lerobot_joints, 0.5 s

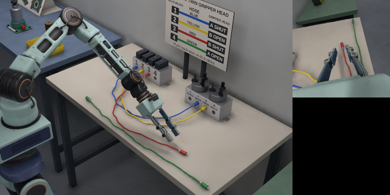R joints -24 68 -51 107 -23 8 -76, 519 -332 74, 14 -75 -64, -98 -20 1, 37. Torso joints 438. Base. Camera -407 -1231 1156, 54 62 -57, 75 -66 0
{"j1.pos": -24.4, "j2.pos": 67.7, "j3.pos": -51.4, "j4.pos": 107.1, "j5.pos": -22.6, "j6.pos": 7.8, "j7.pos": -76.4, "grip.pos": 26, "t1.pos": 438.5, "forward.pos": 0.0, "left.pos": 0.0, "turn_left.pos": 0.0}

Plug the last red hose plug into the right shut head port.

{"j1.pos": -23.0, "j2.pos": 70.0, "j3.pos": -51.0, "j4.pos": 105.7, "j5.pos": -22.2, "j6.pos": 6.7, "j7.pos": -75.6, "grip.pos": 26, "t1.pos": 438.5, "forward.pos": 0.2, "left.pos": 0.0, "turn_left.pos": 0.0}
